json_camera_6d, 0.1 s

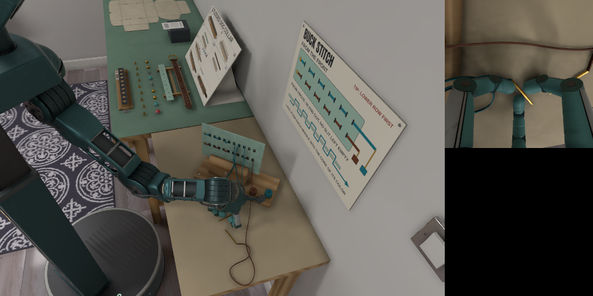R 20 225 1003, -4 67 74, -57 59 -57, 16, tips 0 -16 136, 14 8 136, -14 8 136. Base. Camera 889, 4 -67 -74
{"arm": {"position": [0.020, 0.225, 1.003], "rotation": [0.818, 0.446, -0.363, -0.574, 0.589, -0.569], "gripper": 0.016, "thumb": [0.000, -0.016, 0.136], "index": [0.014, 0.008, 0.136], "middle": [-0.014, 0.008, 0.136]}, "base": [0.000, 0.000, 0.000]}

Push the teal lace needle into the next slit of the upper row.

{"arm": {"position": [0.025, 0.223, 1.005], "rotation": [0.818, 0.447, -0.362, -0.574, 0.589, -0.569], "gripper": 0.016, "thumb": [0.000, -0.017, 0.137], "index": [0.014, 0.009, 0.136], "middle": [-0.015, 0.008, 0.137]}, "base": [0.000, 0.000, 0.000]}
